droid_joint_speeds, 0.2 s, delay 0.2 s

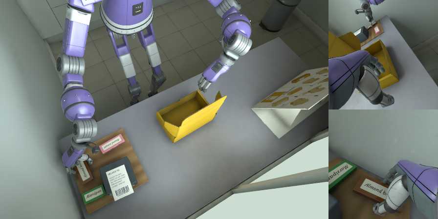R joints 42 36 -7 72 0 -76 90, 524 -518 30, 24 1 -97, 6 -100 0, 38, tips 15 10 124, 15 83 126, 6 44 74, -10 41 66. L joints 59 40 -38 99 77 -83 -43, 464 141 129, -1 7 -100, -16 99 7, 62, tips 15 -8 124, 21 -85 125, 4 -86 125, -13 -86 122. Torso joints 478. Base. Camera 806 -300 935, -35 22 -91, 48 88 3

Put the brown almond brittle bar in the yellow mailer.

[0.00, 0.00, 0.00, 0.00, 0.00, 0.00, 0.00, 0.83, 0.003, 0.025, -0.004, 0.010, -0.062, -0.007, 0.000, 0.000, -0.015, 0.000, 0.000, -0.015, 0.00, 0.00, 0.00, 0.00, 0.00, 0.00, 0.00, 0.35, 0.000, 0.000, 0.000, 0.000, 0.000, 0.000, 0.000, 0.000, 0.000, 0.000, 0.000, 0.000, 0.000, 0.000, 0.000, 0.00]
